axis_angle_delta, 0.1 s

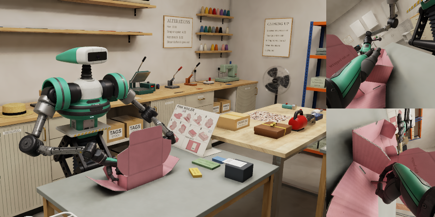R 470 -107 34, 54 3 -84, 2 100 5, 0, tips 19 36 106, 21 50 107, 7 45 61, -11 43 56, -22 42 51. L 370 133 44, -17 -49 -86, 2 87 -49, 30, tips 56 -103 74, 27 -144 97, 4 -154 102, -18 -145 98, -40 -123 85. Base. Camera 1655 -1031 726, -68 70 -21, 72 70 1

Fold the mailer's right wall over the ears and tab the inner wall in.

right position: 0.0 0.0 -0.1; rotation: 0.14 0.98 -0.10 0.1; thumb: 0.2 0.7 -0.4; index: 0.0 -0.7 -0.5; middle: 0.0 0.0 0.1; ring: 0.0 0.0 0.0; little: 0.0 0.0 0.0
left position: 0.4 0.0 -1.0; rotation: 0.98 0.19 -0.10 0.3; gripper: 3.0; thumb: 0.0 0.0 0.0; index: 0.0 0.1 0.1; middle: 0.0 0.0 -0.2; ring: 0.0 0.0 0.0; little: 0.0 0.0 0.0
base: 0.0 0.0 0.0
